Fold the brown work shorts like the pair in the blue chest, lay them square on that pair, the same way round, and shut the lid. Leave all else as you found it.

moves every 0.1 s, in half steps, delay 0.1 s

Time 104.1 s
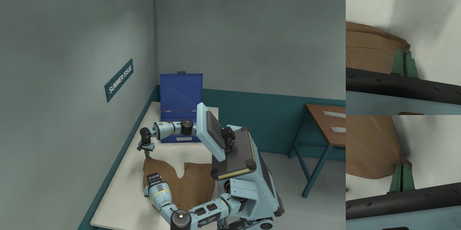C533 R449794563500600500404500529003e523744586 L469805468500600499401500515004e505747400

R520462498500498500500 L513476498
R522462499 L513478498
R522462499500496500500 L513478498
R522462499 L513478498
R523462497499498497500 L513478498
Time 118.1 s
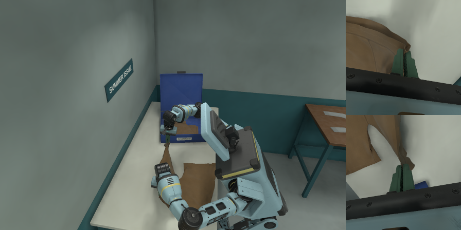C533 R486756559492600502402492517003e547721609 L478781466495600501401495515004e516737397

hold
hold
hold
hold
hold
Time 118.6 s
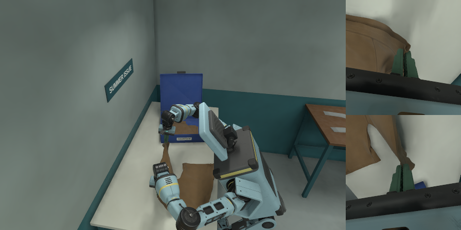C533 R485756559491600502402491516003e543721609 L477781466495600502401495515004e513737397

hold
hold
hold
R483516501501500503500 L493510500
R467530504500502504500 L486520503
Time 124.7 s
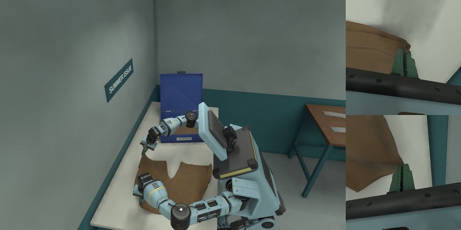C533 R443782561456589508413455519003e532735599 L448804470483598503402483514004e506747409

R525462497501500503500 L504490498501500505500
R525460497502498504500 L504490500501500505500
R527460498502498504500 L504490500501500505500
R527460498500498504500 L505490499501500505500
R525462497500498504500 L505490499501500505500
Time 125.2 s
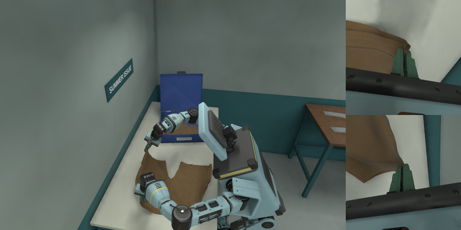C533 R450772560453588509414452518003e536729604 L449802470478597504404478514004e507746406

R527462498 L505488499500500507500
R531466495502500501500 L510484499503500511500
R534472495501500503500 L515478498502500515500
R534476495501498503500 L520474498503500518500
R535478496502498501500 L520474498503500518500
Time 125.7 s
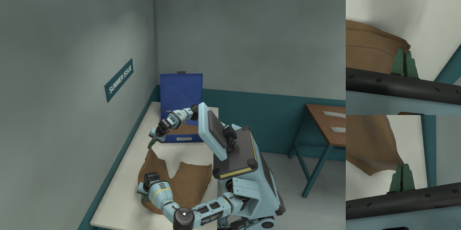C533 R458763559450586509416449517003e540725608 L452798469469595505406469513004e509745401

R534478497502500501500 L519476500504500516500
R534476495501500503500e519480511 L517476499504500516500
R534476495501498503500 L518474497504500516500
R533478496 L518476497502500515500
R520486498 L512484500501500510500
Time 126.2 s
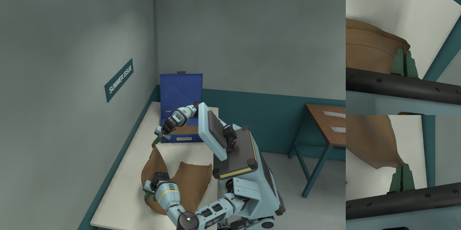C533 R467756558448585509416447515003e545721612 L457791469455589508412454512004e513743394

hold
hold
hold
hold
B495500500
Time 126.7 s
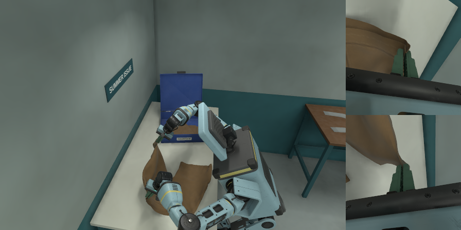C533 R470755558448585509416447515003e546720612 L458789469451587508414450512004e514742393

B484500500
B471499500
L508494498501500503500 B458499499
R510494499501500503500 B447499499
B440499499
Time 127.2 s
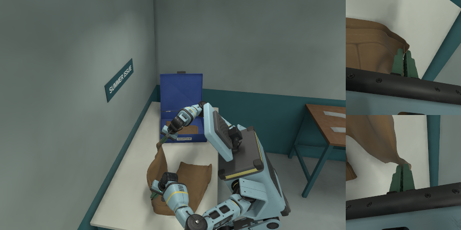C533 R480755556448585509416448515003e557720611 L469789467451587508414450512004e525743391

R503498499 B437498500
L500500500 B438498499
B442499499
B449499499
B458499500
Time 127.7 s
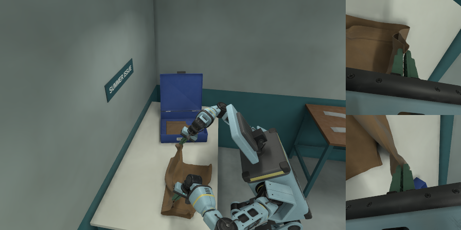C533 R513755552447585509417447515003e589720606 L502789463450586509414450512004e557743387

B470499500
B484500500
hold
hold
hold
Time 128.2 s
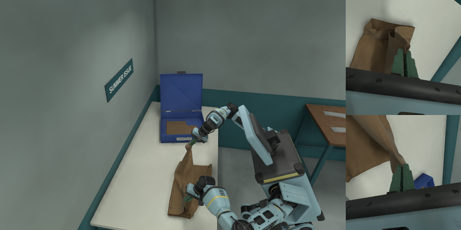C533 R527755550447584510417446515003e603720604 L516789461450586509414450512004e571743384

hold
hold
hold
hold
hold
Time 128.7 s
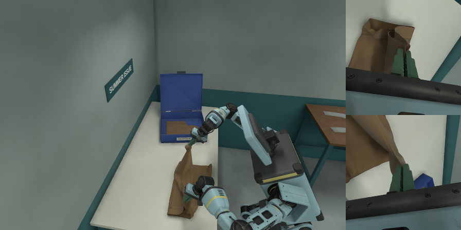C533 R527755550448585510417447515003e603720604 L515789461451586509414450512004e570743385

hold
hold
hold
hold
hold
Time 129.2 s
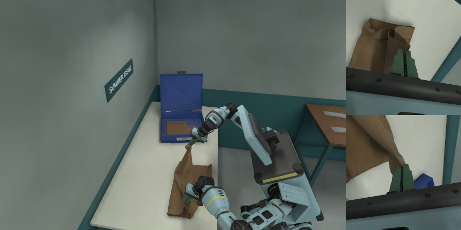C533 R527755550448585510417447515003e603720604 L515789461451587509414450512004e570743385

hold
hold
hold
hold
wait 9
R513510498 L504504498
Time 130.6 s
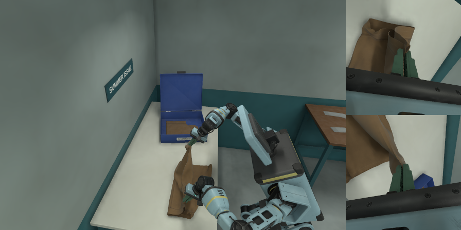C533 R527755550448585510417447515003e603720604 L515789461451587509414450512004e570743385

R525520497 L508506498
R533524496 L511508497
R534522495502498501500 L508508498
R531522495 L508510498
R531522495 L508508498
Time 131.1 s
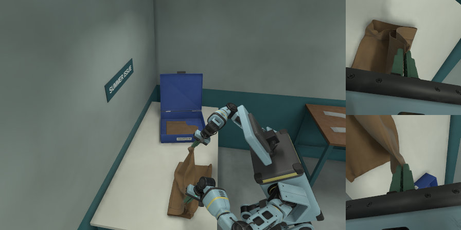C533 R533759549447584510417446515003e605721607 L516791460451586509414450512004e571743384

R531522495 L509508496
R531522495 L509508496
R531524495 L511508497
R531524495502498501500 L509508496
R533524496 L509508496
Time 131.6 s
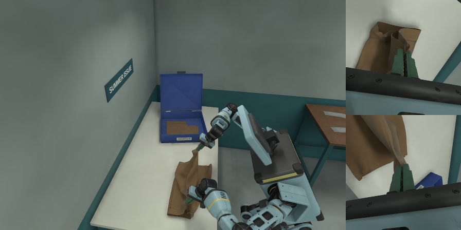C533 R541766548447584510417446514003e607723610 L519793460451587509414450512004e572745382

R533524496 L508508498
R528526496e506502506 L507510500
R525528497 L505510499
R524528496502498501500 L505510499
R525532497 L505510499
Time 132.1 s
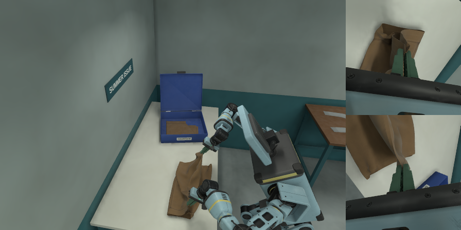C533 R549772547446584510417445513003e608725612 L521796459451586509414450512004e572746381

R525530497501500503500 L505510499
R525530497 L505508499
R524530496 L507508497
R524532496502498501500 L507510497
R526530495 L505510499
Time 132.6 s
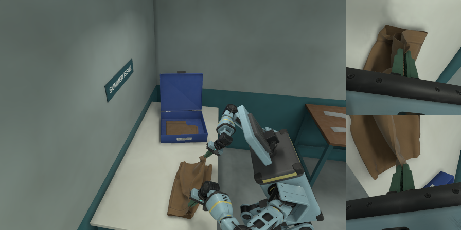C533 R555781546445583510418444512003e608728614 L523798459451586509414450512004e573747380

R525530497 L505510499
R525530497499500502500e499506502 L505510499
R524532496501500503500e494510499 L505510499
R521530496e492514498 L505510499
R517532499e492518498 L505510499
